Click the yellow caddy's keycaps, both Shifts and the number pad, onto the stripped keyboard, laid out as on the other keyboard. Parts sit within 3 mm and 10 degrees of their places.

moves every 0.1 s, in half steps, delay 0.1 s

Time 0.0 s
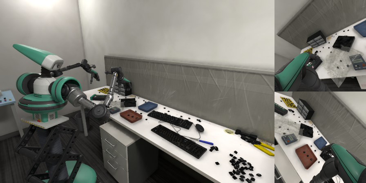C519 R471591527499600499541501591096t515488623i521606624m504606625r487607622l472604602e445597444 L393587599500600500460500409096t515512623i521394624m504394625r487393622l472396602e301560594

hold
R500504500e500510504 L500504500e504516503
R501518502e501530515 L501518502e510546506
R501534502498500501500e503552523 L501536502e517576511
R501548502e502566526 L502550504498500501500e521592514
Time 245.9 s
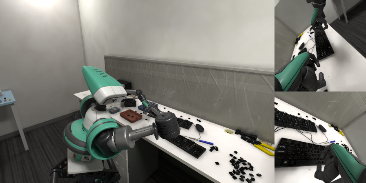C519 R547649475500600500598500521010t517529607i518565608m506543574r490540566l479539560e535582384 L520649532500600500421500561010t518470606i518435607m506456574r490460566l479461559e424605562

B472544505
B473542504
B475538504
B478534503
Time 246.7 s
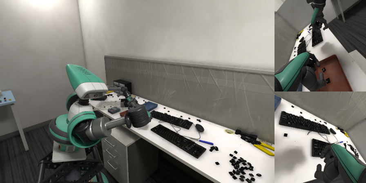C519 R517649496500600500597500523010t517529607i518565608m506543574r490540566l479539560e504582406 L488649552501600500420500560010t518470606i518435607m506456574r490460566l479461559e388605581

B494510501
hold
B500502500
B500505500
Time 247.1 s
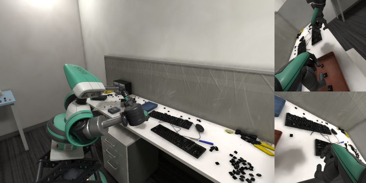C519 R512649499501600500597500523010t517529607i518565608m506543574r490540566l479539560e499582410 L483649556501600500420500559010t518470606i518435607m506456574r490460566l479461559e383605584

B499509501
B499514501
B499518502
B500522502
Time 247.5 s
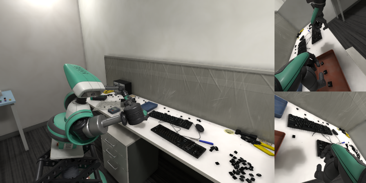C519 R509649503500600500597500524010t517529607i518565608m506543574r490540566l479539560e497582413 L481649559500600500419500559010t518470606i518435607m506456574r490460566l479461559e381605587

B500525502
B499529503
B499532503
B499536504
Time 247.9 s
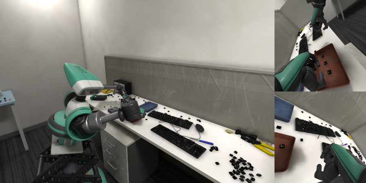C519 R504649514500600500597500524010t517529607i518565608m506543574r490540566l479539560e493582423 L475649570500600500419500559010t518470606i518435607m506456574r490460566l479461559e375605596

B499540504
B498543504
B499546504
B499550505
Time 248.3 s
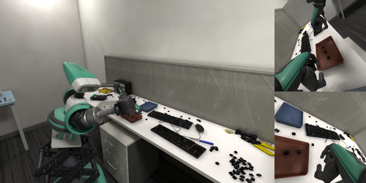C519 R496649528500600500597500525010t517529607i518565608m506543574r490540566l479539560e485582438 L467649584500600500418500558010t518470606i518435607m506456574r490460566l479461559e366605611

B498553505
B498555506
B498557506
B498560506
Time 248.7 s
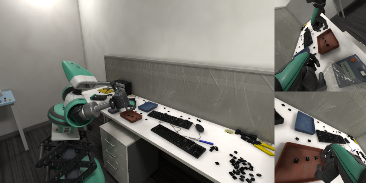C519 R484649549500600500596500527010t517529607i518565608m506543574r490540566l479539560e475582459 L454649605500600500417500557010t518470606i518435607m506456574r490460566l479461559e353605630

B498562506
B498564506
B498566506
B498568507
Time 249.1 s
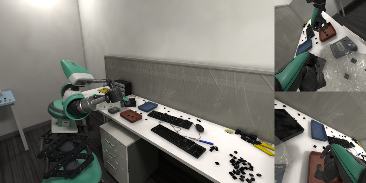C519 R470649574500600500596500529010t517529607i518565608m506543574r490540566l479539560e462582484 L439649629500600500416500555010t518470606i518435607m506456574r490460566l479461559e337605652

B498569507
B498569507
B498570507
B497571507
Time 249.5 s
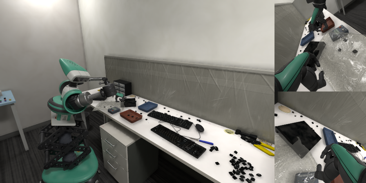C519 R451649605500600500595500531010t517529607i518565608m506543574r490540566l479539560e447582511 L419649659500600500415500553010t518470606i518435607m506456574r490460566l479461559e319605676

B497572507
B498572507
B498572507
B498572507
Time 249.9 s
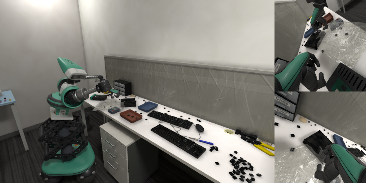C519 R433649633500600500595500533010t517529607i518565608m506543574r490540566l479539560e431582539 L400649686500600500414500551010t518470606i518435607m506456574r490460566l479461559e300605702

B497571507
B498570507
B498569507
B498568507
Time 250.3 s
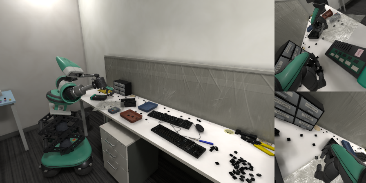C519 R417649657500600500594500534010t517529607i518565608m506543574r490540566l479539560e415582566 L383649709500600500413500550010t518470606i518435607m506456574r490460566l479461559e280605726

B497567507
B498565506
B498563506
B498561506
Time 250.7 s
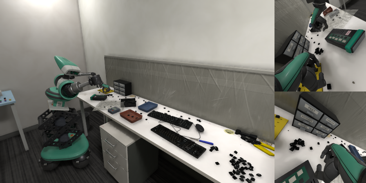C519 R397649685500600500593500536010t517529607i518565608m506543574r490540566l479539560e399582592 L362649737500600500412500548010t518470606i518435607m506456574r490460566l479461559e261605749

B498559506
B498556505
B498553505
B499551505
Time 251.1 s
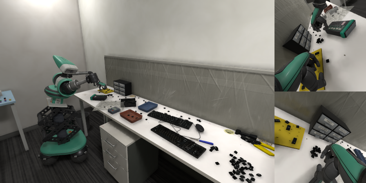C519 R381649707500600500593500538010t517529607i518565608m506543574r490540566l479539560e384582614 L345649758500600500411500546010t518470606i518435607m506456574r490460566l479461559e243605769

B499548505
B499545505
B498541504
B499538504
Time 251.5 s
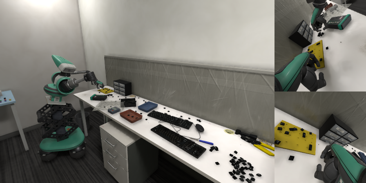C519 R368649725500600500592500539010t517529607i518565608m506543574r490540566l479539560e372582632 L331649776500600500411500545010t518470606i518435607m506456574r490460566l479461559e229605785

B499534503
B499531503
B499527503
B499523503
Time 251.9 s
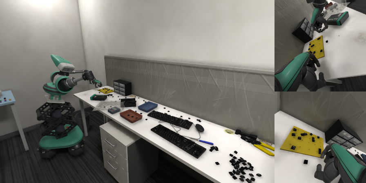C519 R359649737500600500592500540010t517529607i518565608m506543574r490540566l479539560e363582645 L321649787500600500410500544010t518470606i518435607m506456574r490460566l479461559e219605797

B500519502
B500515501
B500511501
B499507501
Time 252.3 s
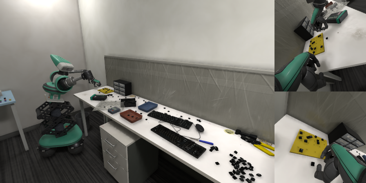C519 R354649743500600500591500541010t517529607i518565608m506543574r490540566l479539560e358582653 L316649793500600500410500544010t518470606i518435607m506456574r490460566l479461559e212605803

hold
hold
hold
hold
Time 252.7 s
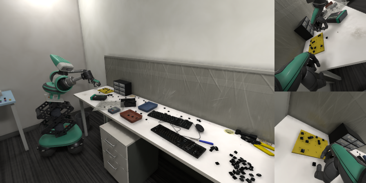C519 R353649744500600500591500541010t517529607i518565608m506543574r490540566l479539560e357582654 L315649794500600500410500544010t518470606i518435607m506456574r490460566l479461559e211605804

hold
hold
hold
hold
R510500506
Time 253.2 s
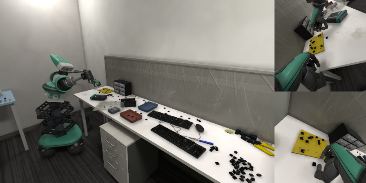C519 R353649745500600500591500541010t517529607i518565608m506543574r490540566l479539560e357582654 L315649795500600500410500544010t518470606i518435607m506456574r490460566l479461559e211605804

R523502518
R544506534
R563510549
R580518560e497520542
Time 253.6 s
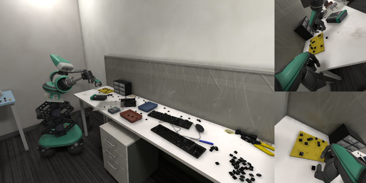C519 R358649748500600500591500541010t517529607i518565608m506543574r490540566l479539560e357584656 L315649794500600500410500544010t518470606i518435607m506456574r490460566l479461559e211605804

R588526567500500500500e492524556
R591536568e491534561
R587544565e487542563
R578550557e485548559
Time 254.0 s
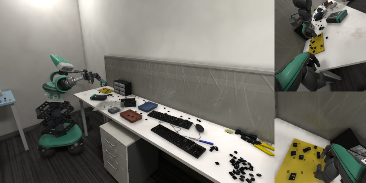C519 R376655762499600499591501541010t517529607i518565608m506543574r490540566l479539560e356589667 L315649795500600500410500544010t518470606i518435607m506456574r490460566l479461559e211605804

R568544549e482544557
R547536534
R526524520
R511512508
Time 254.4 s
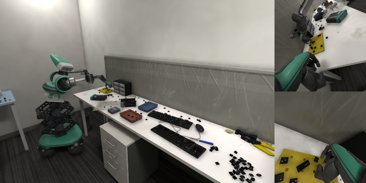C519 R390664772499600499591501541010t517529607i518565608m506543574r490540566l479539560e352598679 L315649795500600500410500544010t518470606i518435607m506456574r490460566l479461559e211605804

hold
R500500500
hold
R500502500
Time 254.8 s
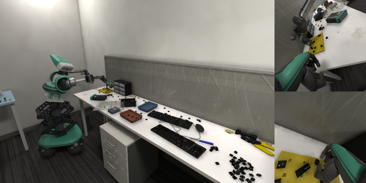C519 R391666773500600500591500541010t517529607i518565608m506543574r490540566l479539560e352600680 L315649794500600500410500544010t518470606i518435607m506456574r490460566l479461559e211605804

R498508501
R499514503
R499518503
R500518500
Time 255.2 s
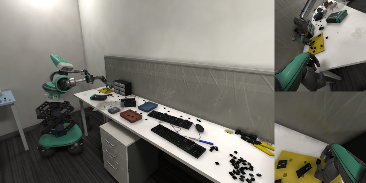C519 R391668774500600500591500541010t517529607i518565608m506543574r490540566l479539560e351601681 L315649795500600500410500544010t518470606i518435607m506456574r490460566l479461559e211605804

R500510500
R500502500500502500500
Rt500499500
Rt500501499i500497499l500500499
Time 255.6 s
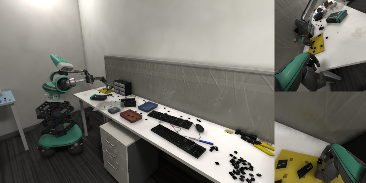C519 R391670774500600500592500540010t517529607i518565607m506543574r490540566l479539560e351602681 L315649794500600500410500544010t518470606i518435607m506456574r490460566l479461559e211605804

Rt501505497i501493497m500500497r500500497l500500497
Rt501508497i502491497l501500497
Rt501506498i501494498m500500497r500500497
Rt500502500i500498500m500500497r500500497l501501497
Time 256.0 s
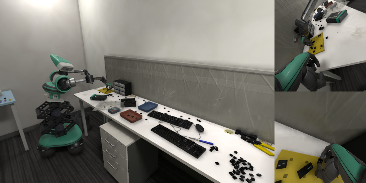C519 R391670774500600500592500540003t518533605i519559606m506543571r490540563l479539557e351602681 L315649795500600500410500544010t518470606i518435607m506456574r490460566l479461559e211605804

Rt500501500m500500497
Ri500498500m500500497r500500497
Rt500502500i500497500m500500497r500500497l500500498
R500498500 L502500499
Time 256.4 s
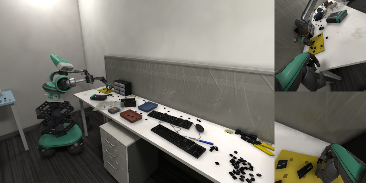C519 R391670774500600500592500540003t518533605i518560607m506543568r490540560l479540555e351602681 L315649795500600500410500544010t518470606i518435607m506456574r490460566l479461559e211605804

R500486500t500503499m500501497r500501498l500501498 L512500496
R499472498 L529502492
R501460484500506500500i501496499l500501499 L558504486
R502458465500512500500r499502499 L582510480
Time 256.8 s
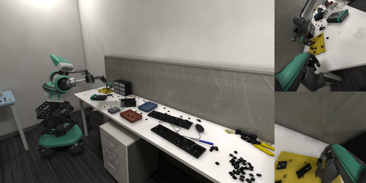C519 R391666773500600500592500540003t518534606i518559607m507544565r490540558l479541552e351601681 L319649793500600500410500544010t518470606i518435607m506456574r490460566l479461559e214605805

R505466430500526500500e520458452 L602516475
R505474401500540500500 L614524473500498500500
R507476377498550501500 L618532471e615506479
R509474368499554503500 L613540471e612510469
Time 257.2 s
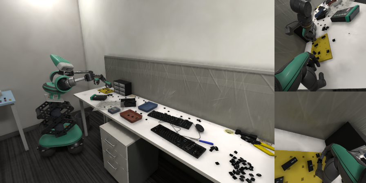C519 R392660760501600500597499523003t518534606i519559608m507544565r490542557l479541552e355593671 L338652789500600500410500543010t518470606i518435607m506456574r490460566l479461559e234606804

R510474362499554503500 L602542475
R510476362499556503500 L587542480
R515480362498558501500e506488420 L561536487
R520480364498560501500e501488423 L535526493
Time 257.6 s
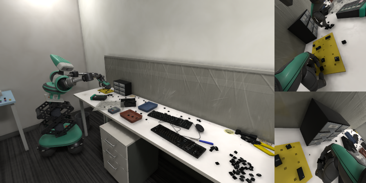C519 R394655732500600501599500484003t518534606i519559608m507544565r490542557l478541552e359589652 L359661784499600499410500543010t518470606i518435607m506456574r490460566l479461559e256609796

R525484364498560501500e498496422 L514512497
R527486365499562503500e497502428 L504504498
R533488366499564503500e495508433
R538492368496564502500e494512440
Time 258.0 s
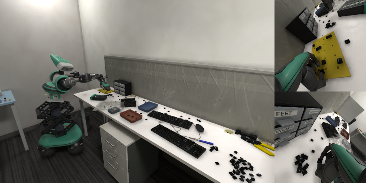C519 R399651701500600501579501439003t518534606i519559608m507544565r490542557l478541552e359588635 L364665783500600500410500543010t518470606i518435607m506456574r490460566l479461559e260611793

R537496375496560502500e493514447
R532494391498554501500e492510457
R523494421498540501500e493508470
R515496450498526501500e498506483
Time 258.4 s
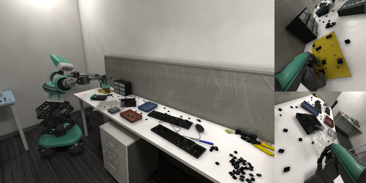C519 R406650679500600501552500415003t518534606i519559608m507544565r490542557l478541552e357590623 L364665783500600500410500543010t518470606i518435607m506456574r490460566l479461559e260611794

R508500476e499504494
Re499500498
hold
hold
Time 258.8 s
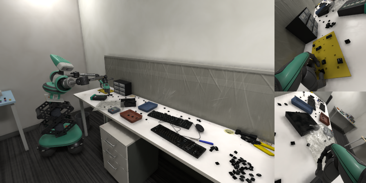C519 R408649672500600500542500409003t518534606i519559608m507544565r490542557l478541552e356591621 L364665783500600500410500543010t518470606i518435607m506456574r490460566l479461559e260611794

Rt500503499i500496497 L500508504
L502516508502502499500
L501520506
L501518502
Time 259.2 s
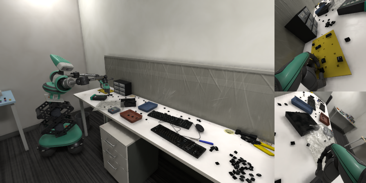C519 R408649672500600500542500409003t517534606i518559607m507544565r490542557l478541552e356591621 L364667784500600501410500544010t518470606i518435607m506456574r490460566l479461559e261612793

hold
L499502498
Lt500501500
Lt500498499i500503499m500500499r500500499l500500499
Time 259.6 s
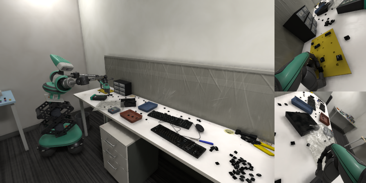C519 R408649672500600500542500409003t517533606i518559607m507544565r490542557l478541552e356591621 L364669784500600501410500544010t518470606i518435607m506456574r490460566l479461559e261613793

Lt500494498i501506498m500500497r500500497l500500497
Li501506498l501500497
Lm500500497r500500497
Lt500499500i500502500m500500497r500500497l501499498
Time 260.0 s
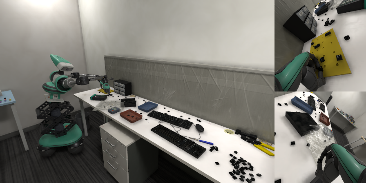C519 R408649672500600500542500409003t517533606i518559607m507544565r490542557l478541552e356591621 L364669784500600501410500544004t517467605i518439606m506456571r490460563l479461557e261613793

Lm500500497l500500498
Li500502500m500500497r500500497l500500498
Lt500497500i500503500m500500497r500499497l500500498
Lm500500497l500499498
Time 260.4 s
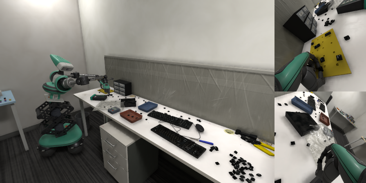C519 R408649672500600500542500409003t517533606i518559607m507544565r490542557l478541552e356591621 L364669784500600501410500544004t517466605i518440607m507456568r490460560l479460555e261613793

Lt501497499
Li501503499m500499498r500499499l500499499
L500488500t501496499
L498474501500498500500r500499499
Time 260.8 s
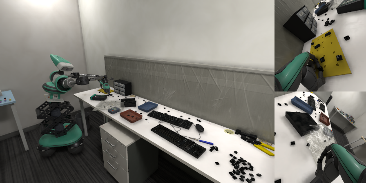C519 R408649672500600500542500409003t517533606i518559607m507544565r490542557l478541552e356591621 L364669784501600501410500544003t518466606i518440607m507456565r490459558l478459553e261613793

L491462505499492498500
R498498501 L480458508500482500500
R488498513 L461464520500458500500e448458531
R477498530 L442474527498438501500e426448536
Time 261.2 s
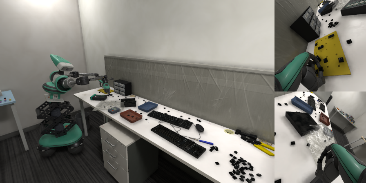C519 R408649672500600500542500409003t517533606i518559607m507544565r490542557l478541552e356591621 L362661785501600501406500534003t518466606i519440607m507455564r490458557l478459552e257610795

R457498556 L429478532498426501500
R438498581e512486554 L425478534498422501500
R425500599e511482575 L426478536498420501500
R418500607e506470587 L426480536499420503500
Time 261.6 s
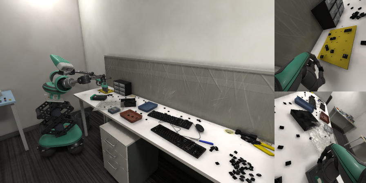C519 R398649686500600500542500409003t517533606i518559607m507544565r490542557l478541552e358589628 L347656792501600500402501482003t518466606i519440607m507455564r490458557l478459552e241599802

R417498610e494458598 L428480535499420503500e474482502
R416498608e488462603 L426482536499420503500
R416500608e479468605 L424488536499420503500
R417498610e470470608 L427486537501420502500
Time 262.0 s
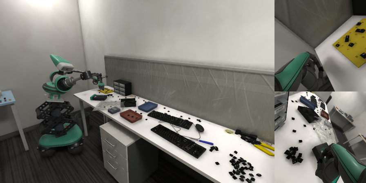C519 R380649708500600499542499409003t517533606i518559607m507544565r490542557l478541552e358582648 L332653800501600500428500431003t518466606i519440607m507455564r490458557l478459552e231595804

R417498610e458472611 L429488536501420502500
R417500605e456490608 L426492536499418503500
R421498601e455502597 L426492536499418503500
R429498590 L426492536500420504500
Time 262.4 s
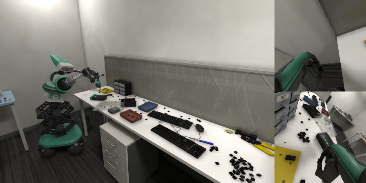C519 R365649729501600499542499409003t517533606i518559607m507544565r490542557l478541552e350577672 L318651806502600500471500404003t518466606i519440607m507455564r490458557l478459552e227594804

R447500568503500501500 L428494535500422504500
R467500541 L433496532499428503500
R487498518 L451496523499444503500
L469496514499464503500
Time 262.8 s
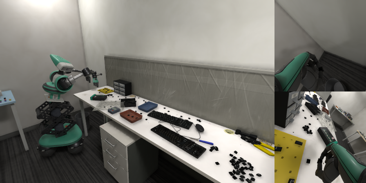C519 R353649744500600500541500409003t517533606i518559607m507544565r490542557l478541552e343580686 L302649814502600501530500405003t518466606i519440607m507455564r490458557l478459552e225594804

R502500499 L485498506499482503500
hold
R500500500
hold
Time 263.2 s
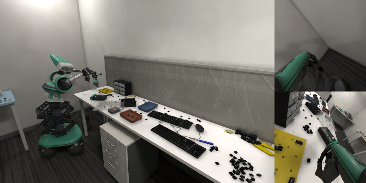C519 R353649744500600500541500409003t517533606i518559607m507544565r490542557l478541552e342580686 L299649816501600500541500409003t518466606i519440607m507455564r490458557l478459552e225595804

hold
B500497500
B499493501
B498487502
B498482502
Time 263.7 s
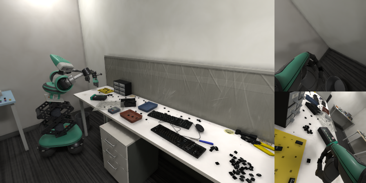C519 R353649744500600500542500409003t517533606i518559607m507544565r490542557l478541552e343580685 L299649815500600500541500409003t518466606i519440607m507455564r490458557l478459552e226595803

B497476502
B497471503
Rt502503499i501496499 B496466503
B495462504
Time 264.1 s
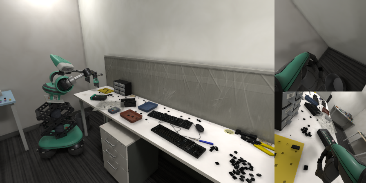C519 R358649736500600500542500409003t517533606i518559607m507544565r490542557l478541552e348581678 L303649807500600500542500409003t518466606i519440607m507455564r490458557l478459552e230595795

B495457504
B495453505
B494449505
B493445506
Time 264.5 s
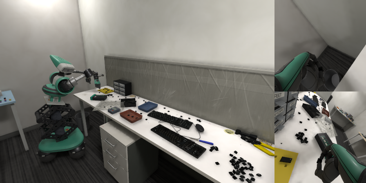C519 R366649722500600500543500410003t519533606i519559608m507544565r490542557l478541552e357580664 L311649792500600500543500410003t518466606i519440607m507455564r490458557l478459552e238595779

B493441506
B493438507
B492435507
B492433507
